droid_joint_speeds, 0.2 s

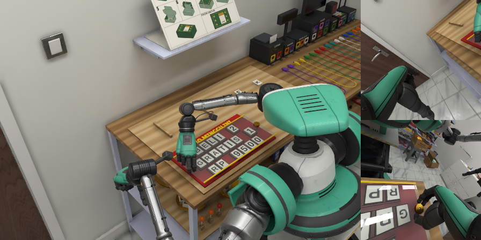R joints 106 1 -93 65 130 -81 -79, 454 138 888, 0 0 -100, -76 66 0, 28, tips 15 27 123, 23 69 125, 6 70 124, -10 40 65, -21 39 59. L joints 125 108 -88 126 86 -77 19, 417 417 982, 0 1 -100, -100 1 0, 72, tips 15 12 123, 15 -106 124, 6 -44 74, -10 -40 66, -21 -39 60. Torso joints 164. Base. Camera -317 776 1898, 62 -48 -62, -64 -77 -5

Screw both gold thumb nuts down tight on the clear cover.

[-0.03, -0.01, -0.01, -0.02, -0.02, 0.00, -0.02, 0.66, -0.002, -0.030, 0.006, 0.000, 0.009, 0.002, 0.000, 0.015, 0.003, -0.001, -0.001, 0.005, 0.000, 0.000, 0.000, 0.00, -0.01, 0.00, -0.01, 0.00, 0.00, 0.00, 0.25, 0.000, 0.000, 0.000, 0.000, 0.000, 0.000, 0.000, 0.000, 0.000, 0.000, 0.000, 0.000, 0.000, 0.000, 0.000, 0.000, 0.000, 0.000, 0.00]
